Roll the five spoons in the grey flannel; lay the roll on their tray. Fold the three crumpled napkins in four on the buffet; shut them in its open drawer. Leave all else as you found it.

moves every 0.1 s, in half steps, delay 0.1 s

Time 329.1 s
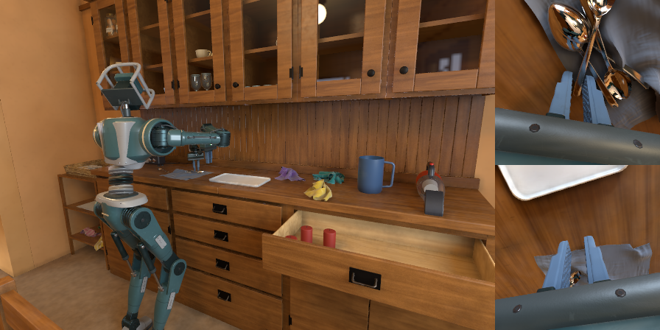C511 R435574674500600500446500416018e464528605 L404597721500600500406500466015e333523704

L500500500500500500497
L500500500500500500497
hold
L500500500500500500497
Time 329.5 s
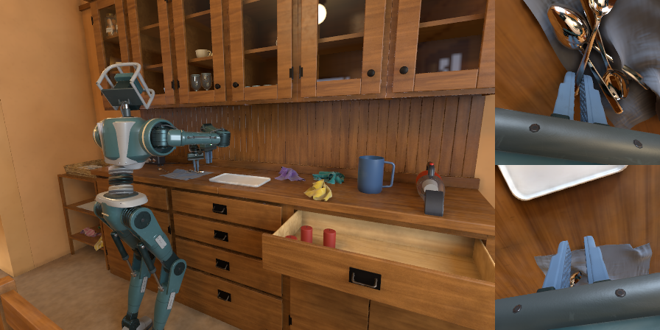C511 R435574674500600500446500416018e464528605 L404597720500600500406500466009e333524704

hold
hold
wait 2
L500494500
L500488500
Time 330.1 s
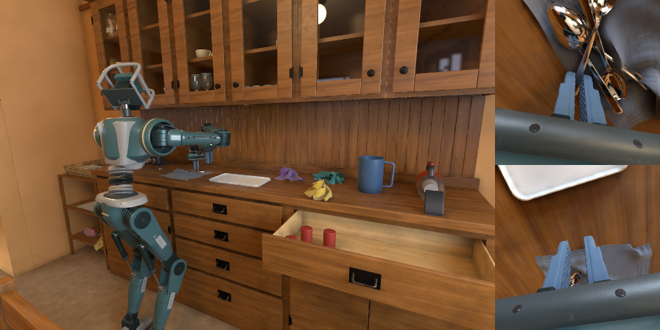C511 R435574674500600500446500416018e464528605 L404597720500600500406500466008e333524704

L500480500e499484502
L500476500e500480500
L500474500
L500474500
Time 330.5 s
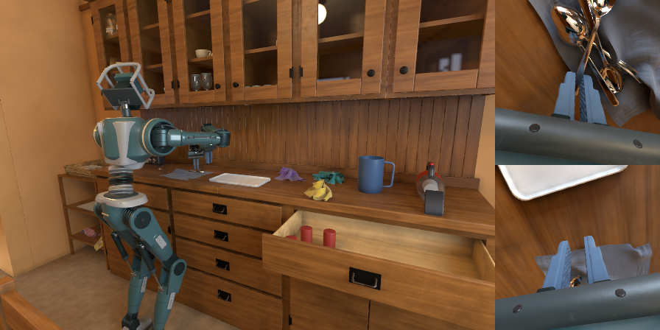C511 R435575674500600500446500416018e464528605 L404593720500600500406500466008e333521704

L500478500
L500484500
hold
L500498500
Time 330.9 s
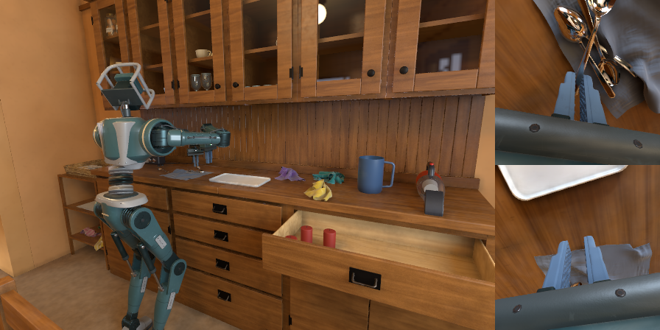C511 R435574674500600500446500416018e464528605 L404589720500600500406500466008e332518704

hold
hold
L499498497500506500500
L498498495500512500500
L498496490500520500500
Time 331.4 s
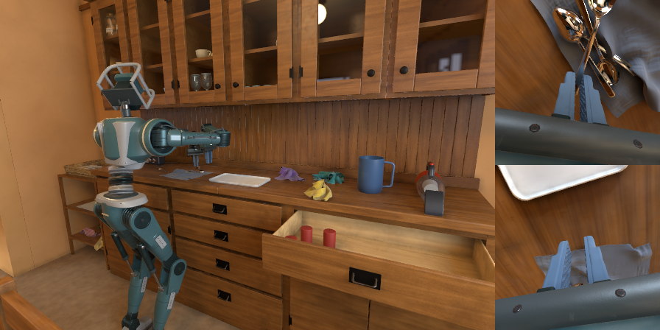C511 R435574674500600500446500416018e464528605 L404588720500600500405500469008e332518704

L497494487500528500500
L496490487500534500500
L495490484500536500500
L496492482500536500500
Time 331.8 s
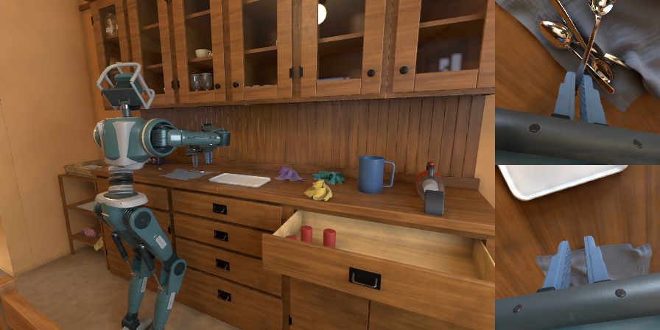C511 R435574674500600500446500416018e464528605 L403587717500600500401500490008e330518705

L496492482500536500500e495488502
L495492484500536500500
L495490484500536500500
L496492482500536500500
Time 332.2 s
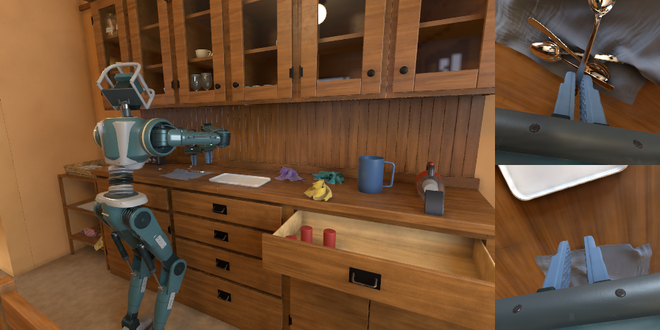C511 R435574674500600500446500416018e464528605 L402585714500600500402500517008e329516706

L496492482500536500500
L495492484500536500500
L496492485500536500500
L497492483500536500500
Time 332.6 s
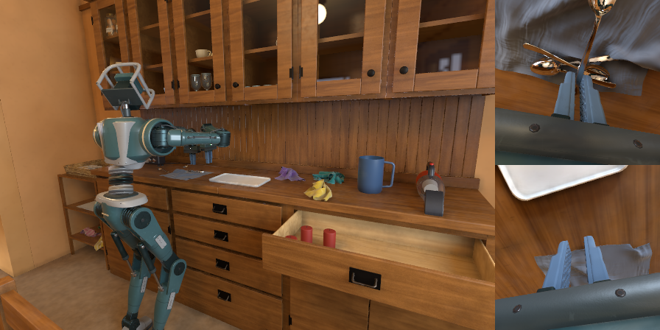C511 R435574674500600500446500416018e464528605 L401583710500600500410500544008e327515706

L496494482500536500500
L494498481499538502500e500494500
L494502481499538502500e500496500
L496504480500536500500e497500501
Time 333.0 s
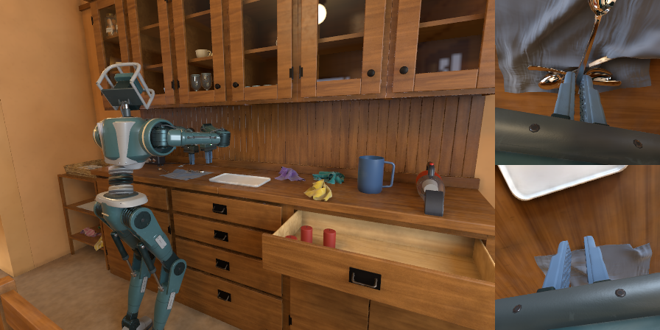C511 R435575674500600500446500416018e464528605 L400582706500600500426500567008e326515706

L496504480500536500500e497500501
L496504480500536500500
L496502480500536500500
L496502480500536500500
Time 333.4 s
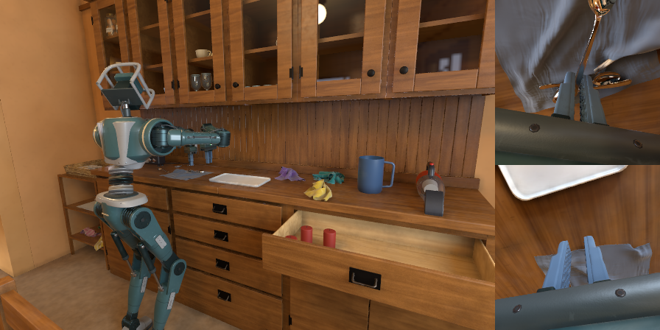C511 R435574674500600500446500416018e464528605 L399583702500600500447500585008e325514707

L496502482500536500500
L496504482500536500500
L496504482500536500500
L496504480500536500500
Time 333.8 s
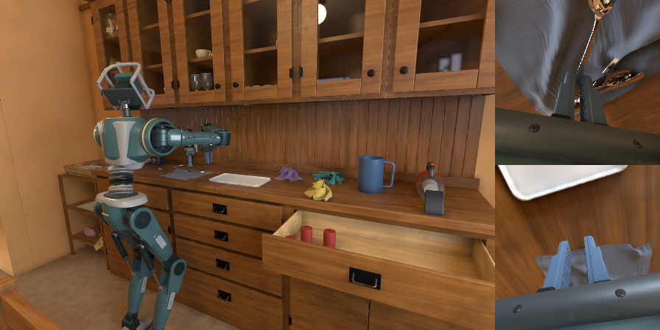C511 R435574674500600500446500416018e464528605 L398584698500600500472500596008e325515707

L496502480500536500500e503498499
L496502480500536500500e503496499
L496502482500538500500e503496499
L494504481500536500500
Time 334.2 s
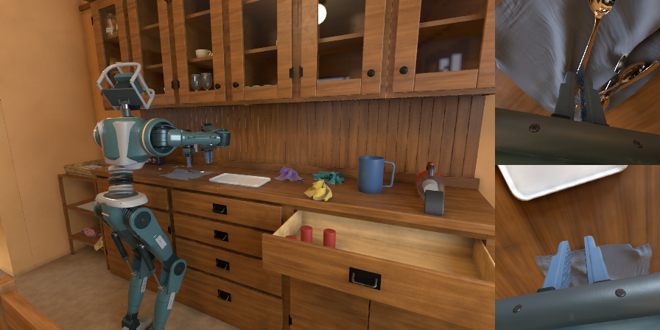C511 R435574674500600500446500416018e464528605 L397584694500600500499500600008e324515707

L494504481500536500500
L496502480500536500500
L496502480501536503500
L496504480501536503500
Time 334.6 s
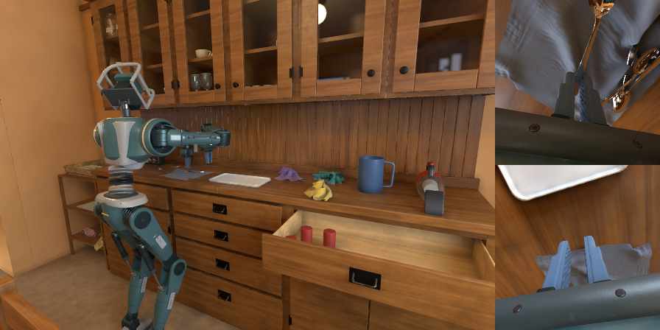C511 R435574674500600500446500416018e464528605 L396585689500600500527500596008e324515707

L496504480500536500500
L496502482498536499500
L496502482500536500500
L496506485500530500500
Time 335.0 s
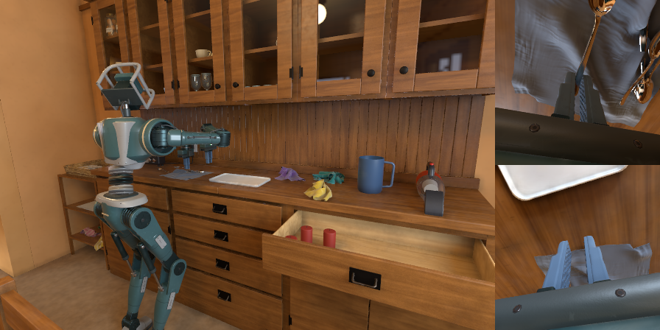C511 R435574674500600500446500416018e464528605 L395586685500600500552500585008e325516707

L499510488500520500500e503498499
L500518496500510500500
L498526499
L500532500
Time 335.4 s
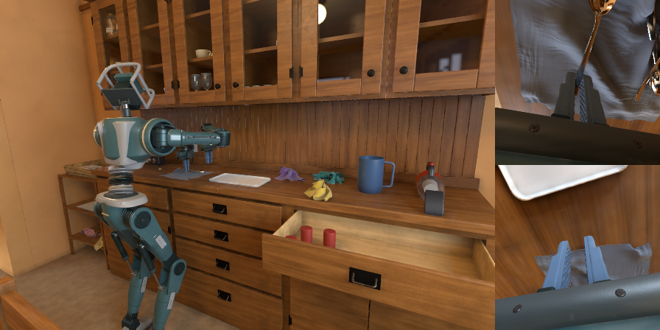C511 R435574674500600500446500416018e464528605 L395589683500600500563500578008e325517707

L500532500
L500524500
L500516500
L500508500
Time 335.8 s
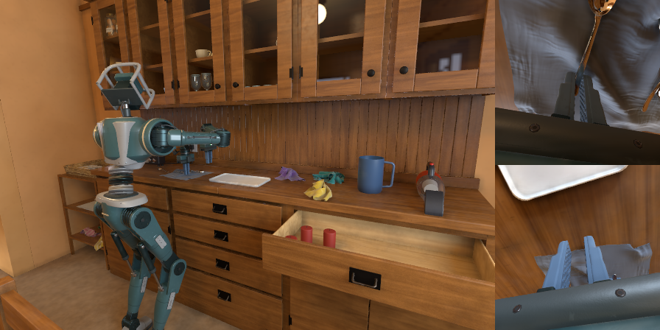C511 R435574674500600500446500416018e464528605 L395595683500600500563500578008e326520707

hold
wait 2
L500502500
L500504500
L499506502
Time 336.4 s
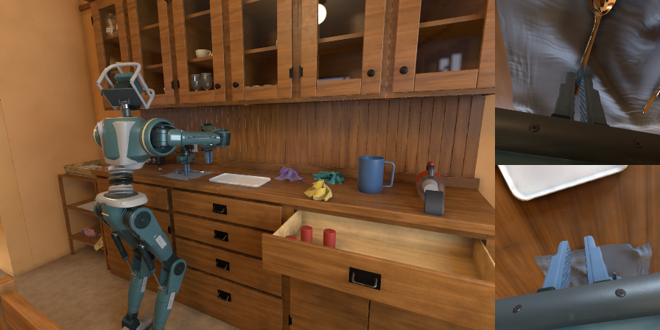C511 R435574674500600500446500416018e464528605 L395595683500600500563500578008e326521707

L499506502
L500508500
L500506500
hold
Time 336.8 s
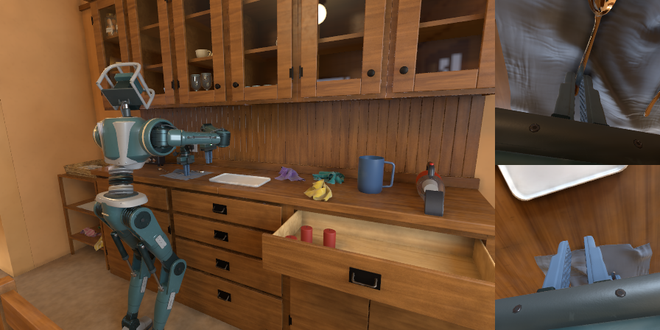C511 R435574674500600500446500416018e464528605 L395597684500600500563500578008e326522707

hold
hold
L500500500500500500510
hold
hold
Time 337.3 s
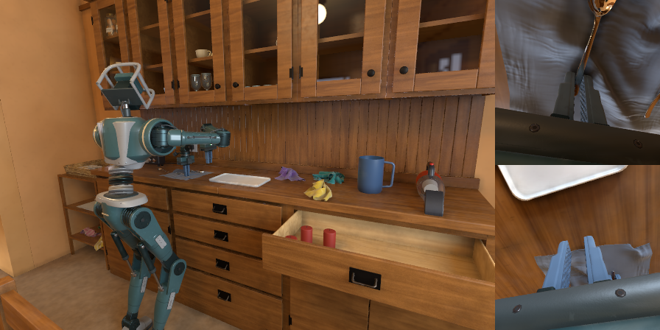C511 R435574674500600500446500416018e464528605 L395597684500600500563500578013e326522707

hold
hold
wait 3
L500494500
L500486500
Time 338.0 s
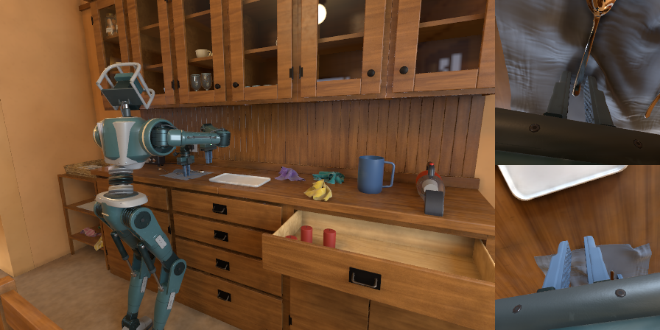C511 R435574674500600500446500416018e464528605 L395597684500600500563500578018e326522707

L500476500
L500470500500500500522
L500466500
L498468504
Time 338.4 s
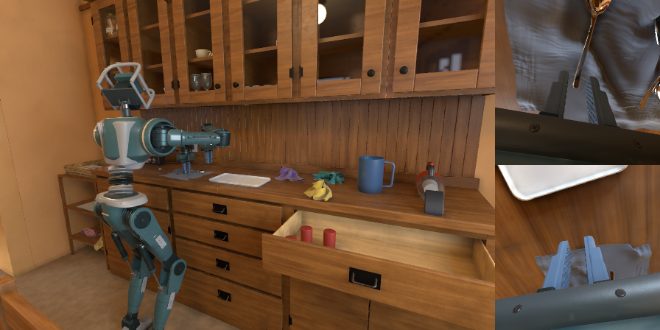C511 R435574674500600500446500416018e464528605 L395592684500600500563500578028e326520707

L496478516
L493486532500498500500e485486504
L489488548
L486488560500498500500
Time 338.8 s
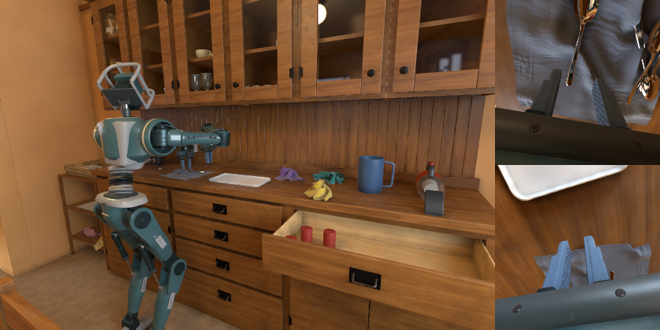C511 R435575674500600500446500416018e464528605 L394587688500600500562500578040e323517707

L483484570500496500500
L481482573
L483482570500498500500
L484486563500498500500
